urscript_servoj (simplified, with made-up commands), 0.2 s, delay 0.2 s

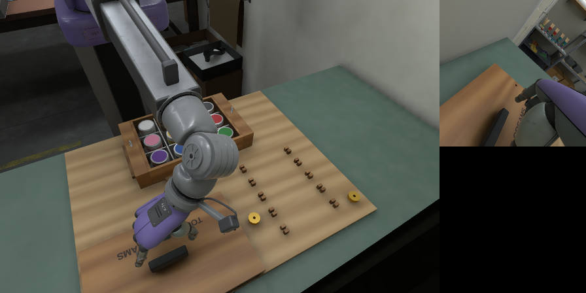R joints -3 82 289 -37 -85 96, 828 -65 891, 0 1 -100, 2 -100 -1, 60, tips 15 -7 122, 15 101 119, 6 36 86, -9 31 78, -18 32 70. Torso joints 700. Base. Camera 1028 -50 1384, -59 30 -75, 46 89 0
servoj([-0.0570, 1.4319, 0.289, -0.6407, -1.4821, 1.6832])
rq_move(90)
set_thumb([0.015, -0.007, 0.122])
set_index([0.015, 0.101, 0.119])
set_middle([0.006, 0.036, 0.086])
set_ring([-0.009, 0.031, 0.078])
set_little([-0.018, 0.032, 0.070])
set_torso([0.700])
set_base([0.000, 0.000, 0.0000])

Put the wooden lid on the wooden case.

servoj([-0.0547, 1.4059, 0.299, -0.6413, -1.4798, 1.7213])
set_thumb([0.015, -0.008, 0.122])
set_index([0.015, 0.101, 0.120])
set_ring([-0.009, 0.031, 0.077])
set_little([-0.018, 0.032, 0.071])
